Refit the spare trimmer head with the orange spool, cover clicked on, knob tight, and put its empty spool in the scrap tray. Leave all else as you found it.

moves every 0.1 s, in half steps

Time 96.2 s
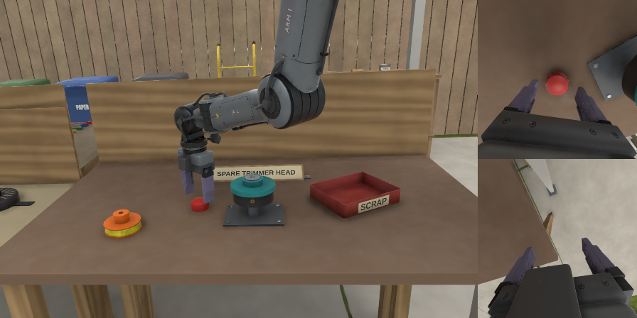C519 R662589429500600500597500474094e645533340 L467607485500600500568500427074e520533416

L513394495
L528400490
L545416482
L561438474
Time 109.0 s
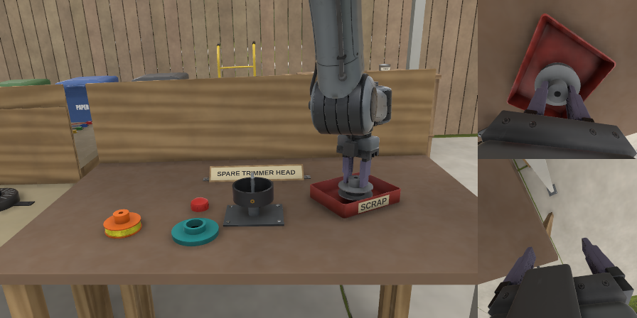C519 R661589429500600500597500474094e645533340 L573607485500600500568500427037e540534405

L500528500
L498518501
L500510500
L500504500
hold
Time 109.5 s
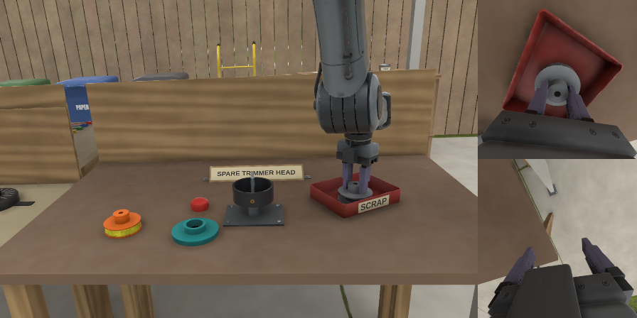C519 R661589429500600500597500474094e645533340 L573610485500600500568500427037e542534405

hold
L500500500
hold
R500500500
hold
L500500500500500500521
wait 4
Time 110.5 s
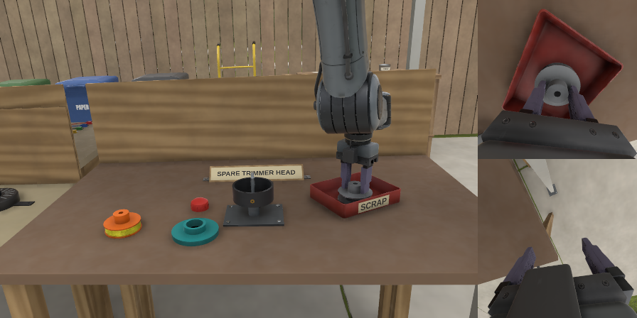C519 R661589429500600500597500474094e645533340 L573610485500600500568500427052e542534405

hold
hold
hold
L500494500
L500476500
